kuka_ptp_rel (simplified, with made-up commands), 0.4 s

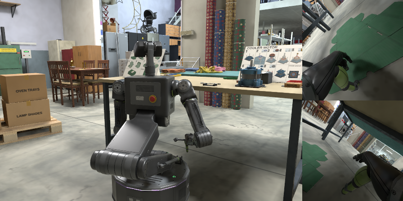R joints -31 26 -19 110 -68 -12 84, 337 -174 306, 53 14 -84, 81 20 55, 96, tips 15 -12 123, 21 106 124, 4 106 125, -13 107 122, -28 105 102. L joints 1 6 -9 31 25 7 -12, 316 243 12, 3 0 -100, -100 -6 -3, 42, tips 12 -8 120, 15 -86 121, 6 -44 75, -10 -40 66, -21 -39 60. Torso joints 19. Base. Camera -1355 -539 968, 92 36 -18, 36 -93 -1

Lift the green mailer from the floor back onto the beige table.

R: PTP_REL {A1 0.03, A2 0.05, A3 -0.05, A4 0.00, A5 0.07, A6 -0.06, A7 -0.04}
L: PTP_REL {A1 1.73, A2 0.13, A3 -1.19, A4 -2.15, A5 0.13, A6 0.45, A7 0.98}
L: GRIP(45.6)
L: SET_thumb({thumb_x 2.4, thumb_y 1.9, thumb_z 1.2})
L: SET_index({index_x 0.0, index_y -0.9, index_z 1.0})
